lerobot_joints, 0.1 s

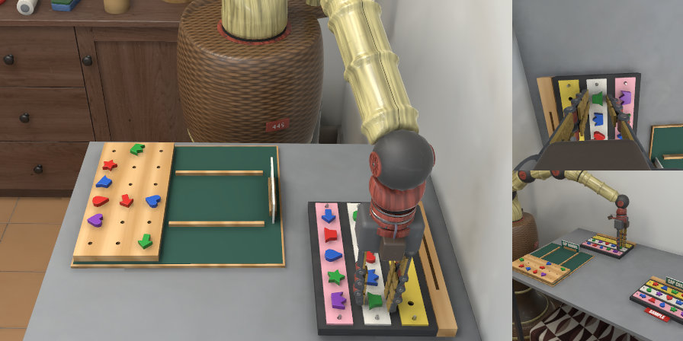R joints 6 55 16 47 0 62 15, 827 -84 49, 0 0 -100, -36 -93 0, 36. Torso joints 268. Base. Camera 1393 -511 871, -72 28 -64, 35 94 1
{"j1.pos": 6.1, "j2.pos": 54.6, "j3.pos": 16.0, "j4.pos": 46.6, "j5.pos": 0.0, "j6.pos": 62.4, "j7.pos": 15.0, "grip.pos": 27, "t1.pos": 267.8, "forward.pos": 0.0, "left.pos": 0.0, "turn_left.pos": 0.0}

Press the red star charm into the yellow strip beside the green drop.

{"j1.pos": 6.1, "j2.pos": 54.6, "j3.pos": 16.0, "j4.pos": 46.5, "j5.pos": 0.0, "j6.pos": 62.5, "j7.pos": 15.0, "grip.pos": 27, "t1.pos": 267.8, "forward.pos": 0.1, "left.pos": 0.0, "turn_left.pos": 0.0}
